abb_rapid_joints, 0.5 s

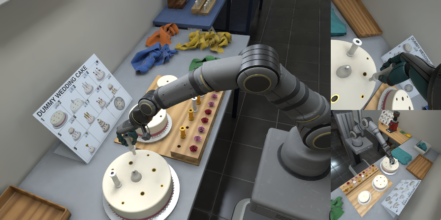R joints -22 37 -12 89 23 19 -19, 602 141 201, 0 -1 -100, 97 26 0, 10, tips 13 28 104, 20 50 105, 5 51 105. Torso joints 589. Base. Camera 183 552 902, 37 -60 -71, -90 -42 -11
MoveAbsJ [-22.1,36.7,-12.2,89.3,22.6,18.7,-19.4], vmax, fine, tool0;
g_MoveTo 10.3;
Set_thumb [12.6,28.1,103.9];
Set_index [20.3,50.4,105.3];
Set_middle [4.9,51.4,104.6];
Set_torso [589.1];
Set_base [0.0,0.0,0.0];

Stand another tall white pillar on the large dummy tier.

MoveAbsJ [-21.4,41.7,-9.4,84.8,22.9,17.5,-20.9], vmax, fine, tool0;
g_MoveTo 0.0;
Set_thumb [13.7,40.6,99.7];
Set_index [19.1,43.8,103.2];
Set_middle [4.7,45.9,102.1];
Set_base [-0.1,-0.1,0.0];
